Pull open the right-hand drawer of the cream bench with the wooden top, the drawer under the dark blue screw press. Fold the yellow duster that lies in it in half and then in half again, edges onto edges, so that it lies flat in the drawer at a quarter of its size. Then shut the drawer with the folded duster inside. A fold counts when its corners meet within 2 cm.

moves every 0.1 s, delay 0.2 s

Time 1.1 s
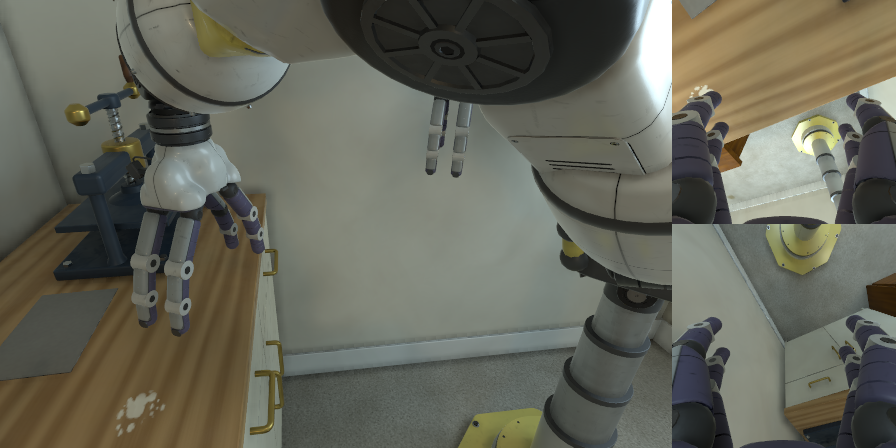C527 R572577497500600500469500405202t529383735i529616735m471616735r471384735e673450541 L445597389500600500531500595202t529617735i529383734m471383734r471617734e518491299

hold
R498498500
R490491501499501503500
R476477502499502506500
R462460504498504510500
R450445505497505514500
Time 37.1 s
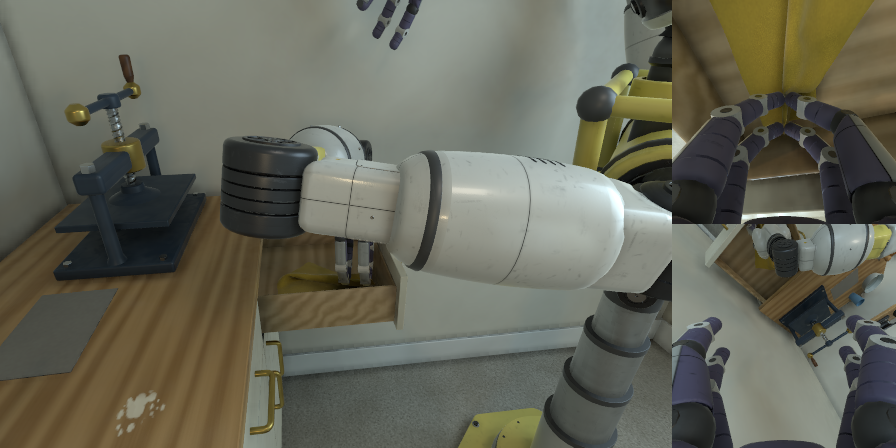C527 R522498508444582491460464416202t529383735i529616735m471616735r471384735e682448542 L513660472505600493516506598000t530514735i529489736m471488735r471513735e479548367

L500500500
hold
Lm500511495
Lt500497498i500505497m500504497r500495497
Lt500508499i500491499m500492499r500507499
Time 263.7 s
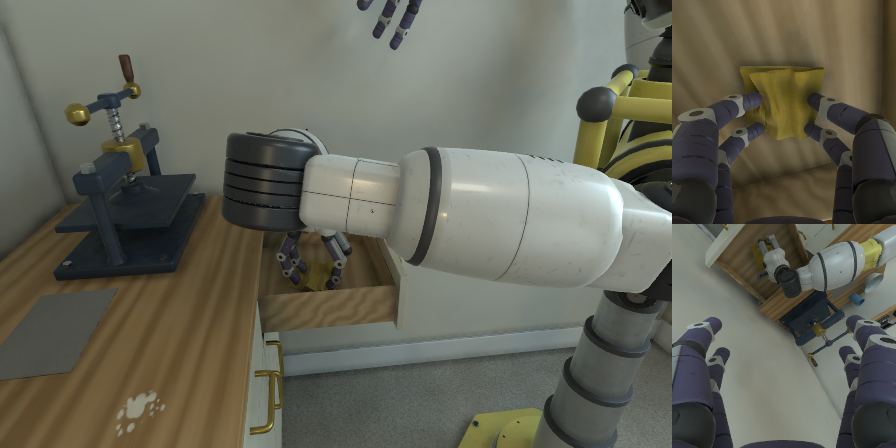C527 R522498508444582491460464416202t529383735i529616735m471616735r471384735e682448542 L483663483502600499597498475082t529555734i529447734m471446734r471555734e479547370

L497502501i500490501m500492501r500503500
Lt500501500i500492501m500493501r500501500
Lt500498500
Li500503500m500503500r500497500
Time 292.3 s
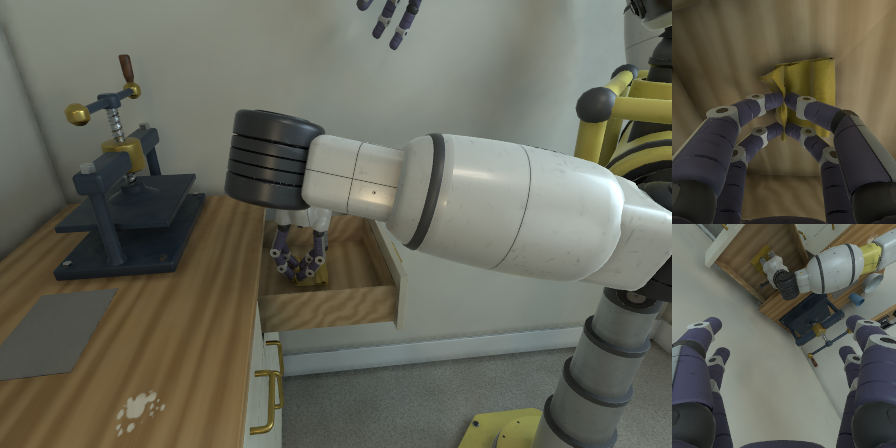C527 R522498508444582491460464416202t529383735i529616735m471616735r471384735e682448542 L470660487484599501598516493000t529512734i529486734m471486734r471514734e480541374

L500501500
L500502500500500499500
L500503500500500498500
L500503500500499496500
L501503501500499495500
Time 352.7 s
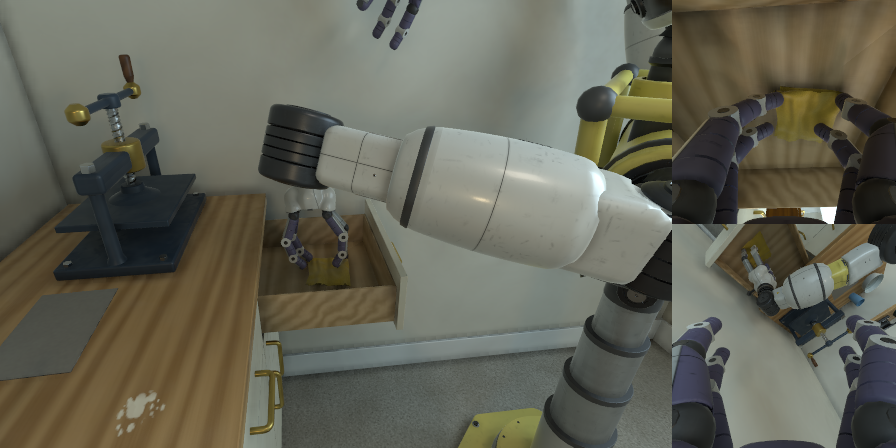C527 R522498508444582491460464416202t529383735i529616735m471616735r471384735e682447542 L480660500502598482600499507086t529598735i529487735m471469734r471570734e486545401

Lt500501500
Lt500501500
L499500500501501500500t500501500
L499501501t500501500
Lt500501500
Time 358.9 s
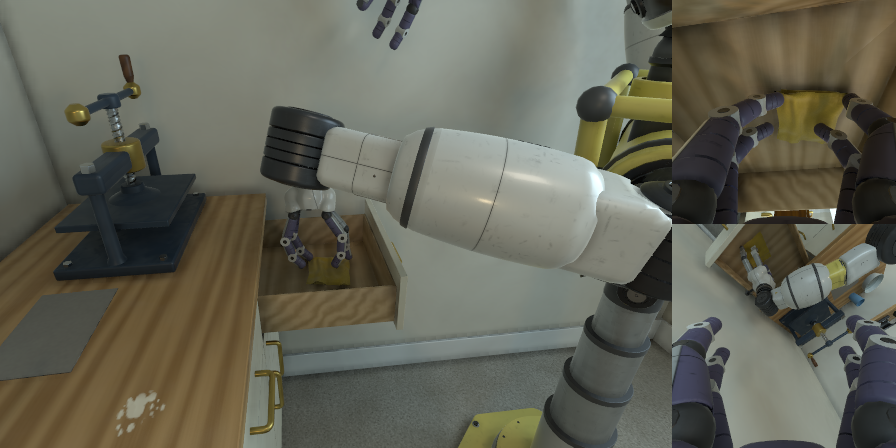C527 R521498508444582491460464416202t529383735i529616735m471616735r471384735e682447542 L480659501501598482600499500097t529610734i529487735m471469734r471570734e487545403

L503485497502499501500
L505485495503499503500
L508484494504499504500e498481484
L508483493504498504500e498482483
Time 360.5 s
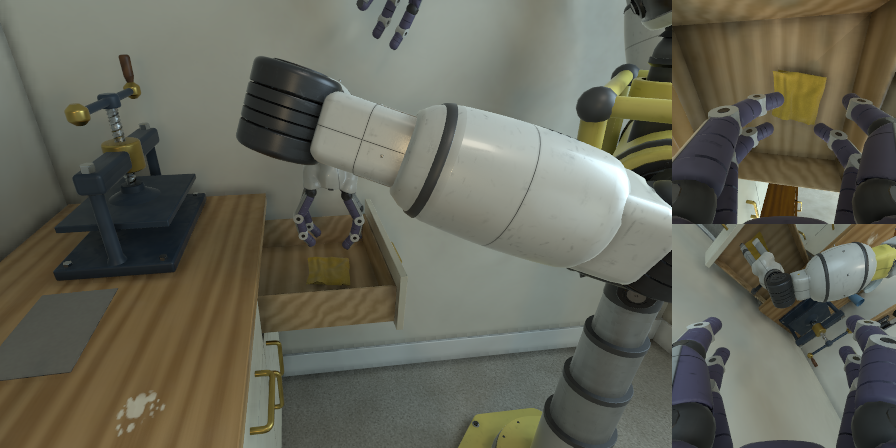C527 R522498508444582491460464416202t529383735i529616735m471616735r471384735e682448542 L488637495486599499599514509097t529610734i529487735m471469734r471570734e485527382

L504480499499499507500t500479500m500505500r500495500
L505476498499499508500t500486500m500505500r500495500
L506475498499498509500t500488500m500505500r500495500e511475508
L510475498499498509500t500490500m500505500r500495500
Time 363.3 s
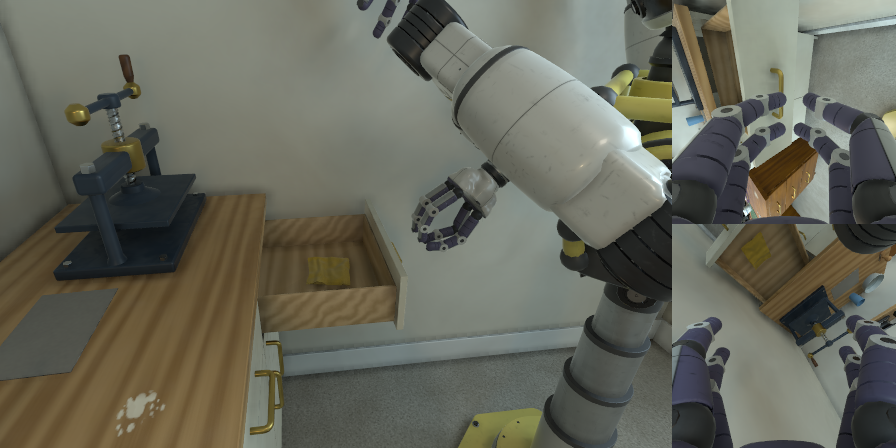C527 R522498508444582491460464416202t529383735i529616735m471616735r471384735e682448542 L561641497426567490566575509025t529541735i529491735m471491735r471530734e542515458

L487523498t500495500r500495500
L491516498t500495500r500495500
L495508500t500494500r500495500
Lt500494500r500495500
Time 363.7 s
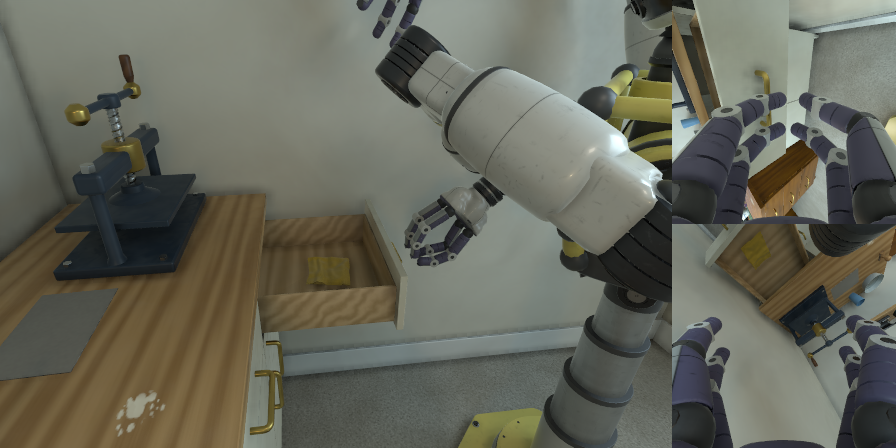C527 R522498508444582491460464416202t529383735i529616735m471616735r471384735e682447542 L556652496426566490566575508018t529535735i529491735m471491735r471524735e538523459

Lt500494500r500495500
Lt500494500r500495500
Lt500494500r500495500
Lt500494500r500495500
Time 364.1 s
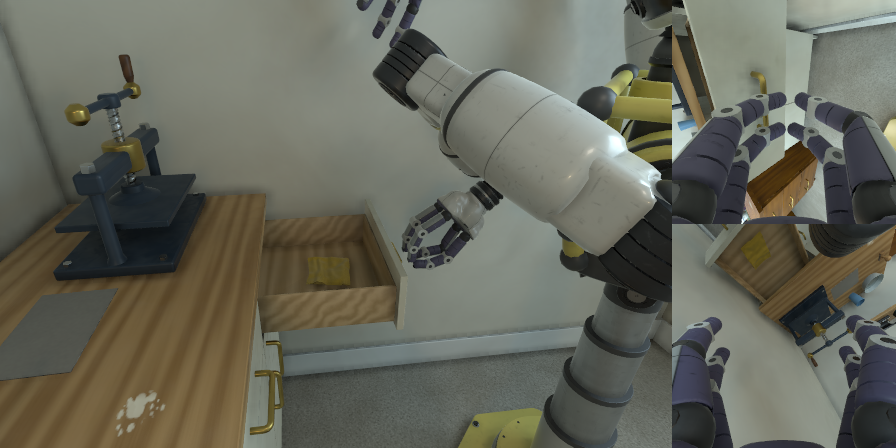C527 R522498508444582491460464416202t529383735i529616735m471616735r471384735e682447542 L555653496426567490566574508010t529527735i529491735m471491735r471517735e538523459

Lt500494500r500495500
Lt500494500r500494500
L499500499t500494500
L493500499t500494500
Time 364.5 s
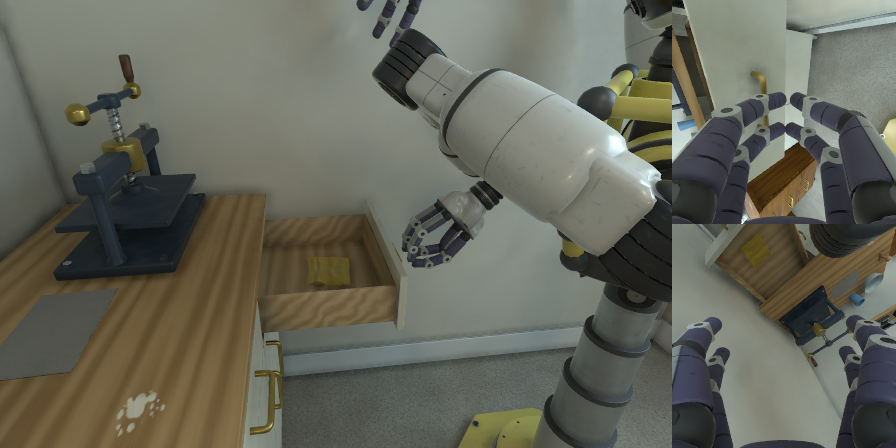C527 R521498508444582491460464416202t529383735i529616735m471616735r471384735e682447542 L555653496426567490567574508002t529519735i529491735m471490735r471513735e537523459

L487500498t500494500
L482500498t500494500
L480500498t500496498i500505498m500506497r500493497
L476500497t500497498
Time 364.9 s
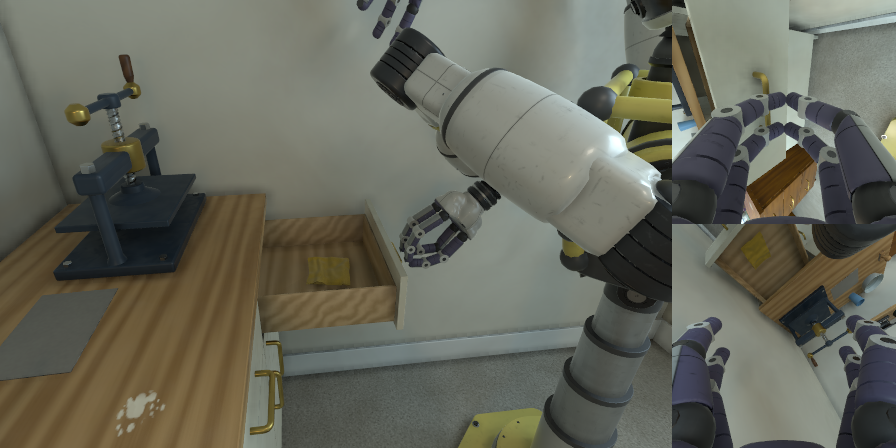C527 R522498508444582491460463416202t529383735i529616735m471616735r471384735e682447542 L552653496426567490566574508000t529513735i529490735m471489735r471512736e534522456

L468501497t500496498
L456501496
L448501495t500496499i500502499
L444501494t500496498m500501500r500492497
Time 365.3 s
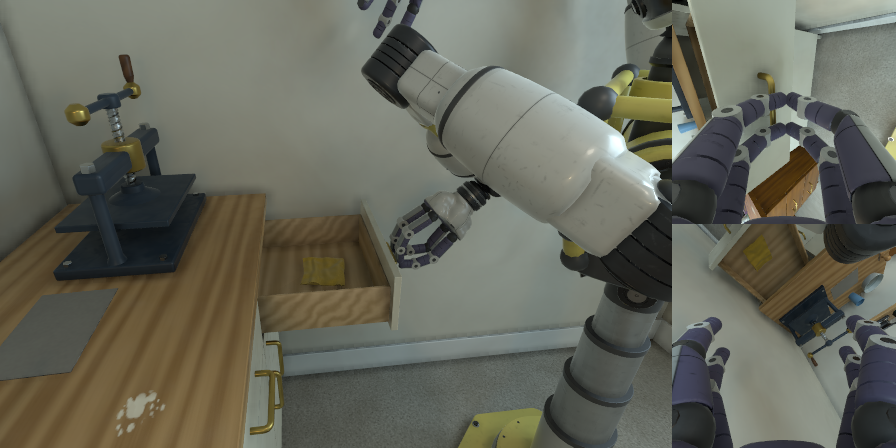C527 R522498508444582491460463416202t529383735i529616735m471616735r471384735e682447542 L540653494426567491567574508000t529514735i529493734m471493733r471514736e528520451

L443500494
L444500494t500497498m500501500r500493497
L443500494i500501499
L444500494m500500499e479493472
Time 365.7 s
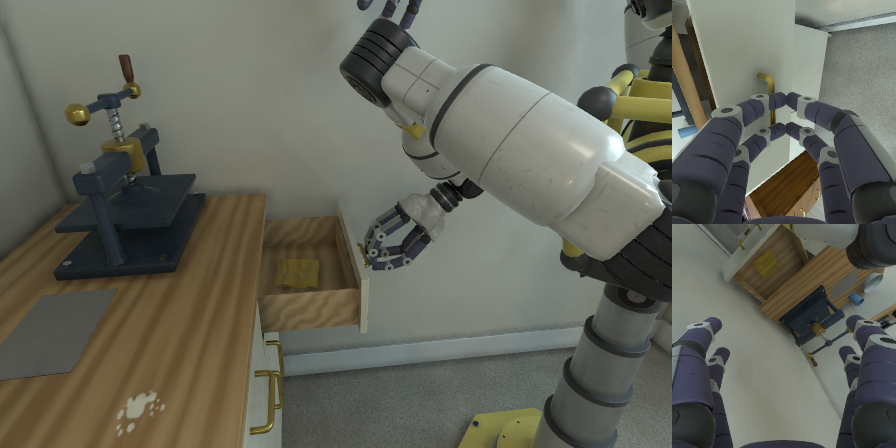C527 R522498508444582491460463416202t529383735i529616735m471616735r471384735e683447542 L518653491427567490567574508000t529514735i529493734m471493733r471514736e517518438

L443501494t500497499m500499500r500493497e478497471
L444500494m500499500e467511463
L442500494t500498499r500494497e464518460
L444500494i500499500e465523459
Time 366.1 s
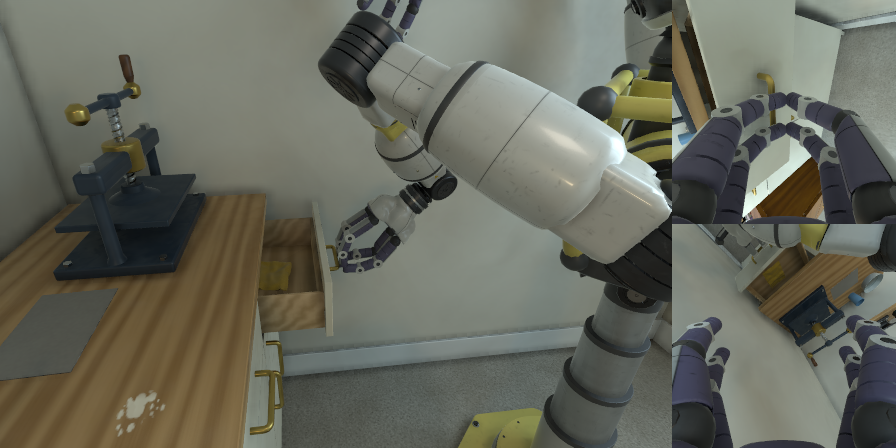C527 R522498508443582491460463416202t529383735i529616735m471616735r471384735e683448542 L497653489427567490567574508000t529514735i529493733m471493732r471514736e506518425

L447500495m500498500e471520463
L455500495r500494497e477519469
L464500496r500495497e481518474
L474500497t500498499m500498501e487514482
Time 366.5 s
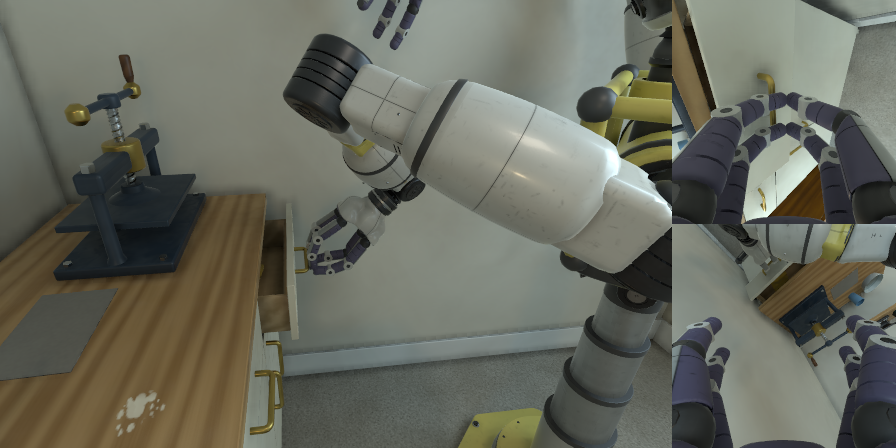C527 R522498508444582491460463416202t529383735i529616735m471616735r471384735e683448542 L477653486427568490567573508000t529514734i529493733m471493732r471514735e495526410

L480500498r500495498
L482500498r500495498
L482500498m500497501
L481500498t500499499
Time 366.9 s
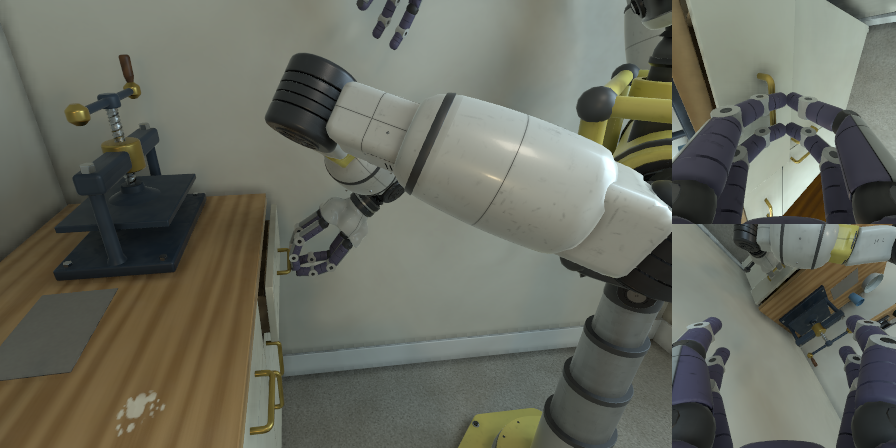C527 R522498508444582491460463416202t529383735i529616735m471616735r471384735e682447542 L470653485427568490567574508000t529515734i529493733m471493731r471514735e491529405

L482500498i500498500r500496498
L483500498e495505491
L485500499i500498501e493509489
L489500499
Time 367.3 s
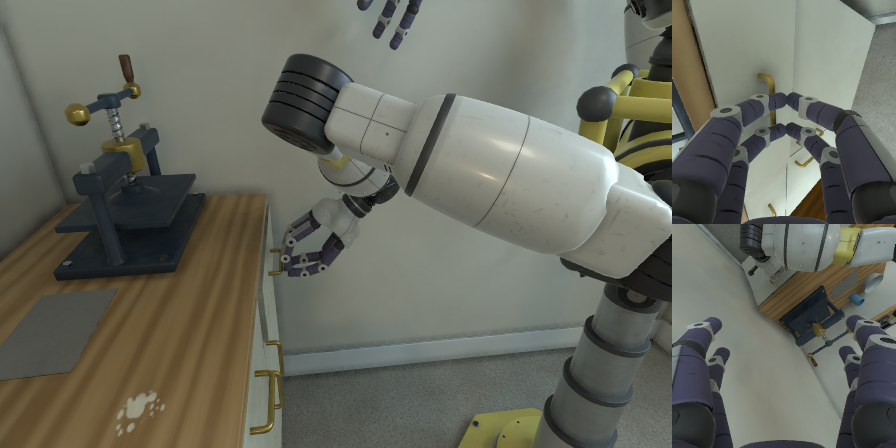C527 R522498508444582491460463416202t529383735i529616735m471616735r471384735e682447542 L464653484427567490567574508000t529515734i529493732m471493731r471515735e490530402

Lm500496501
L495500500m500496502
Li500497501r500496499
L496500500t500499499m500495502r500497499
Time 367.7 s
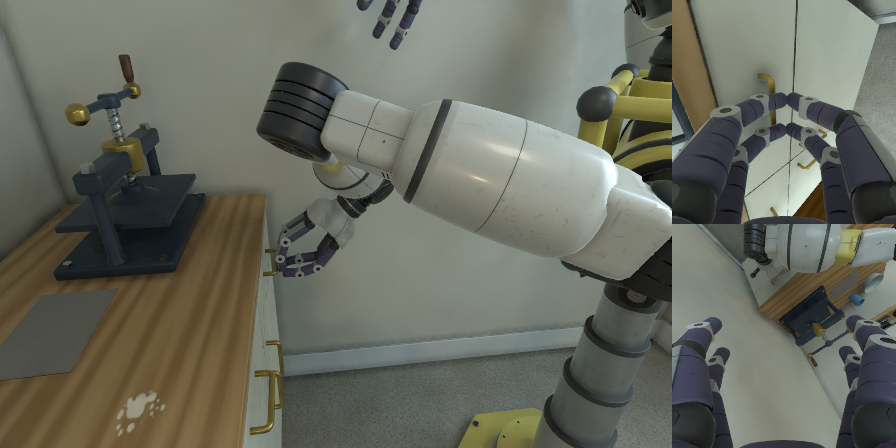C527 R522498508444582491460464416202t529383735i529616735m471616735r471384735e682447542 L462653484427567491567574508000t529515734i529493732m471493731r471515735e489532400

L502499501t500508500i500486502m500485503r500507500
L511498501t500525501i500468503m500466504r500526501
L525497503t500534501i500461502m500458503r500536500
L537496505i500465501m500464502r500530500
L542496506i500482500m500482500r500516500
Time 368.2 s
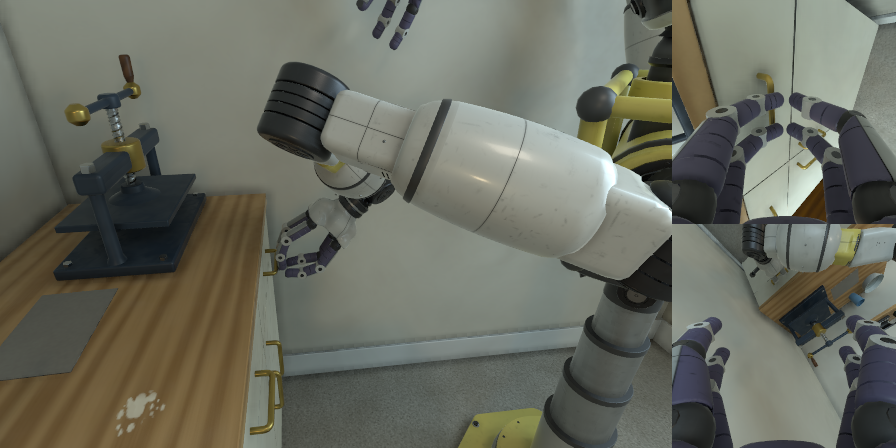C527 R521498508444582491460464416202t529383735i529616735m471616735r471384735e682447542 L465653484426567490567574508033t529532735i529474734m471473734r471529735e489532402

L540496505t500502500i500494500m500496500r500504500
L531497503i500501500m500502500
L520498502t500499500
L511500501t500499500m500502500r500498500
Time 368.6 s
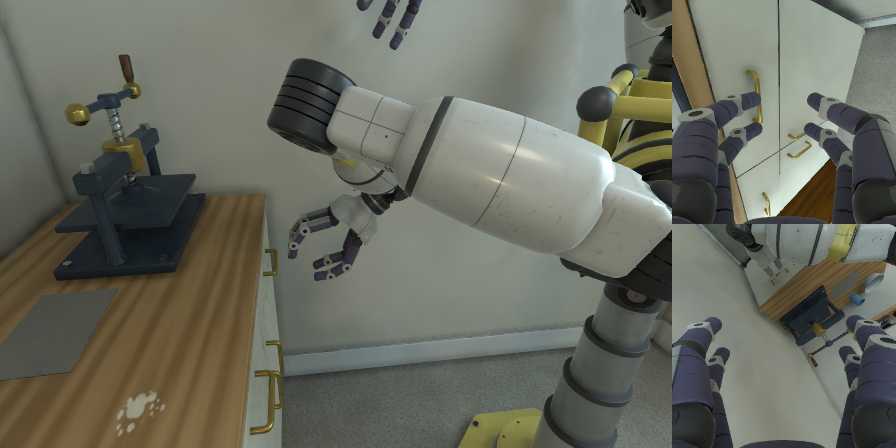C527 R522498508444582491460464416202t529383735i529616735m471616735r471384735e682447542 L483651487426567491566575508075t529550735i529450735m471449735r471551735e493531410

Lt500499500i500501500m500502500
hold
Lt500499500i500501500
hold
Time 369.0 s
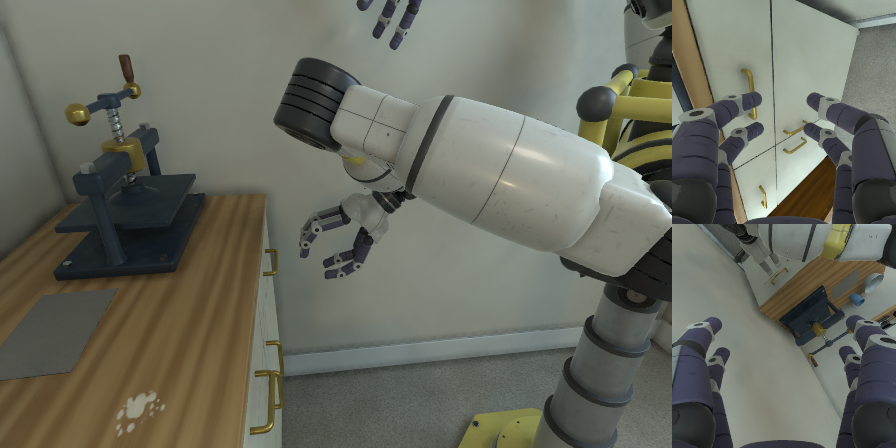C527 R522498508444582491460464416202t529383735i529616735m471616735r471384735e682447542 L486651487426567491566574508073t529549735i529451735m471450735r471549735e494531411

Lt500499500i500501500m500501500r500499500
hold
hold
hold
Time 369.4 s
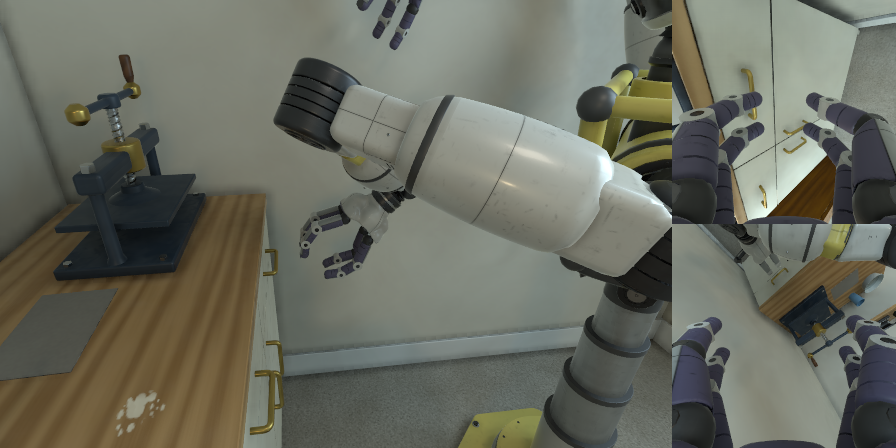C527 R522498508444582491460464416202t529383735i529616735m471616735r471384735e682447542 L485651487426567490566574508071t529548735i529451735m471451735r471549735e493531411

hold
hold
hold
hold
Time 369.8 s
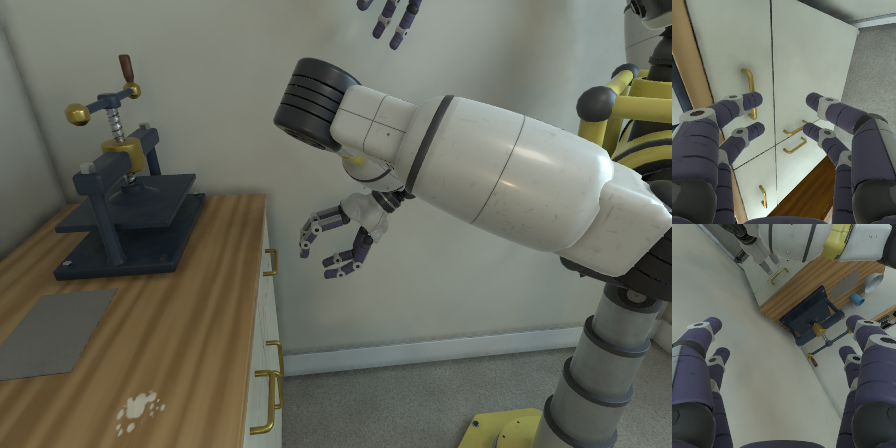C527 R522498508444582491460464416202t529383735i529616735m471616735r471384735e682447542 L485651487426567490567574508071t529548735i529452735m471452735r471548735e493531411

done
